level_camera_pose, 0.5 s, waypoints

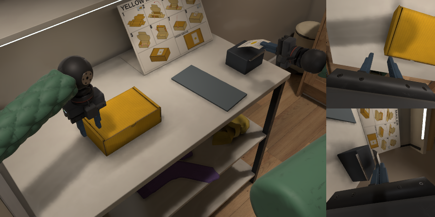R 376 703 1081, -65 14 75, -9 -99 10, 0. L -240 698 649, 0 100 0, 76 0 65, 40. Camera 841, -2 69 72, 100 3 0
R594676520435514575491401510000 L440674412500600500576500565040

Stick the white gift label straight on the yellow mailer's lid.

R554670496435514575491401510000 L440675412500600500576500565040
